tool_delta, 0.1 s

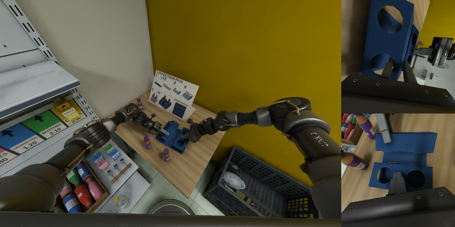R 89 663 405, -61 78 14, 22 0 98, 0. L -30 662 427, 79 59 -17, 52 -79 -32, 26. Base. Head 1 47. Camera 731, 0 73 69, 100 0 0

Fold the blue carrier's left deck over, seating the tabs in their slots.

R495499505500499500500 L500493500500500499482 B500500500
